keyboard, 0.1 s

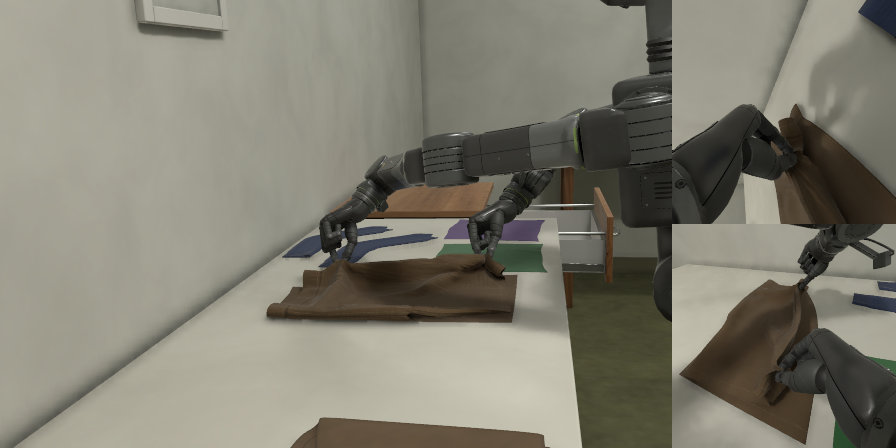R 294 384 1354, -12 77 -63, -98 0 18, 0, tips 14 45 125, 16 59 126, 7 45 63, -10 43 56, -22 42 51. L -24 384 1379, -9 82 -56, 99 0 -16, 0, tips 17 -34 125, 17 -47 124, 6 -45 63, -10 -43 56, -22 -42 51. Base. Camera 1227, -1 21 98, 100 7 0

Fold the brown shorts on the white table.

R> d1 f3 w2 k1 L> f4 w2 q1
